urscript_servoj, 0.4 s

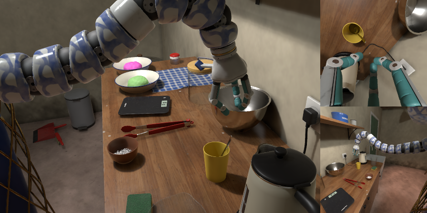R joints -30 25 -7 13 -3 -37 -8, 786 372 235, 19 21 -96, 62 73 28, 19, tips 0 -36 147, 8 4 147, -8 4 147. Torso joints 690. Camera 1016 -288 594, -53 72 -46, 83 56 -8
servoj([-0.5223, 0.4300, -0.1224, 0.2299, -0.0502, -0.6437, -0.1368])
rq_move(220)
set_thumb([0.000, -0.036, 0.147])
set_index([0.008, 0.004, 0.147])
set_middle([-0.008, 0.004, 0.147])
set_torso([0.690])

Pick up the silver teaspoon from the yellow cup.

servoj([-0.5238, 0.4050, -0.1222, 0.2237, -0.0654, -0.6107, -0.1450])
rq_move(221)
set_thumb([0.000, -0.037, 0.147])
set_index([0.007, 0.004, 0.147])
set_middle([-0.007, 0.004, 0.147])
